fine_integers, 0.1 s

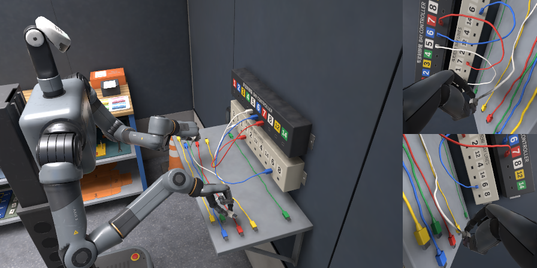R 532 -298 84, 33 -50 -80, 93 29 21, 2, tips 16 34 123, 25 60 125, 6 45 64, -13 42 56. L 515 104 131, 25 56 -79, -97 19 -18, 1, tips 15 -34 123, 25 -59 125, 6 -45 64, -13 -42 57. Base. Camera 276 -961 870, 21 81 -55, 96 -28 -4
53168,-29832,8351,15561,19755,-2604,164,1589,3394,12324,2464,5965,12470,560,4451,6350,-1349,4210,5634,51508,10410,13115,-16576,18922,3568,120,1466,-3425,12296,2461,-5939,12473,560,-4452,6356,-1349,-4210,5671,0,0,0

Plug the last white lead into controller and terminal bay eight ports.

51695,-27289,10106,13950,20961,-1911,44,1857,4718,11873,2372,4567,11930,560,4452,6339,-1337,4214,5625,53809,5920,16477,-14757,20374,2642,0,1841,-4753,11904,2368,-4413,11867,560,-4496,6327,-1342,-4250,5629,5,0,-2
